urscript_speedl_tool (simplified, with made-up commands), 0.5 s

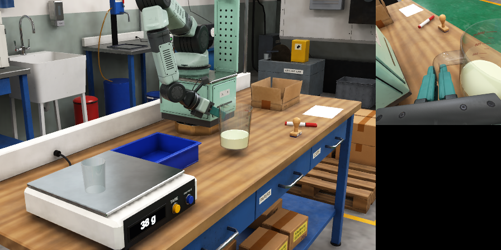R 119 450 1600, 78 49 38, 45 -3 -89, 10. Camera 574, 0 29 96, 100 1 0

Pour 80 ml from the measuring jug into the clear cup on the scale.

speedl(in_tool([0.066, 0.102, -0.084, -0.54, -0.01, 0.34]), a=5)
rq_move(254)
